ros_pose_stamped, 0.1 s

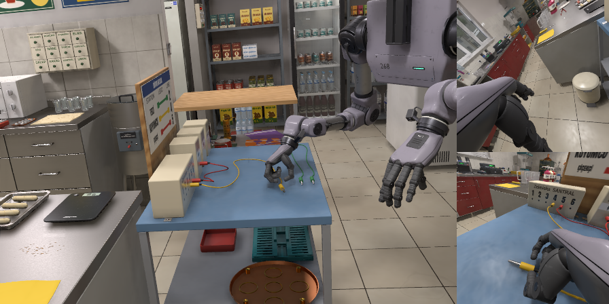R 349 -275 18, 13 46 -88, 92 -38 -6, 10, tips 15 28 108, 22 65 109, 5 43 74, -11 40 66, -27 37 59. L 413 290 186, 0 0 -100, -100 0 0, 96, tips 15 12 123, 26 -105 124, 5 -106 125, -16 -106 122, -40 -102 103. Base. Camera 1168 897 596, -45 -84 -30, -87 49 -9
right_pose: {position: {x: 0.3486, y: -0.2753, z: 0.0175}, orientation: {x: -0.810, y: -0.533, z: -0.186, w: 0.159}}
right_gripper: {position: 0.0105}
right_thumb: {thumb_x: 0.0153, thumb_y: 0.0284, thumb_z: 0.1080}
right_index: {index_x: 0.0225, index_y: 0.0646, index_z: 0.1094}
right_middle: {middle_x: 0.0050, middle_y: 0.0431, middle_z: 0.0738}
right_ring: {ring_x: -0.0113, ring_y: 0.0399, ring_z: 0.0656}
right_little: {little_x: -0.0270, little_y: 0.0375, little_z: 0.0593}
left_pose: {position: {x: 0.4126, y: 0.2898, z: 0.1862}, orientation: {x: 0.707, y: -0.707, z: 0.000, w: 0.000}}
left_gripper: {position: 0.0960}
left_thumb: {thumb_x: 0.0150, thumb_y: 0.0120, thumb_z: 0.1231}
left_index: {index_x: 0.0259, index_y: -0.1054, index_z: 0.1244}
left_middle: {middle_x: 0.0050, middle_y: -0.1062, middle_z: 0.1253}
left_ring: {ring_x: -0.0161, ring_y: -0.1063, ring_z: 0.1217}
left_little: {little_x: -0.0397, little_y: -0.1020, little_z: 0.1032}
base: {forward: 0.0000, left: 0.0000, turn_left: 0.000}

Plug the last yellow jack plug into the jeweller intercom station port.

right_pose: {position: {x: 0.3486, y: -0.2745, z: 0.0006}, orientation: {x: -0.811, y: -0.531, z: -0.185, w: 0.158}}
right_gripper: {position: 0.0106}
right_thumb: {thumb_x: 0.0154, thumb_y: 0.0284, thumb_z: 0.1080}
right_index: {index_x: 0.0228, index_y: 0.0646, index_z: 0.1094}
right_middle: {middle_x: 0.0050, middle_y: 0.0433, middle_z: 0.0735}
right_ring: {ring_x: -0.0115, ring_y: 0.0398, ring_z: 0.0657}
right_little: {little_x: -0.0271, little_y: 0.0378, little_z: 0.0590}
left_pose: {position: {x: 0.4124, y: 0.2894, z: 0.1860}, orientation: {x: 0.707, y: -0.707, z: 0.000, w: 0.000}}
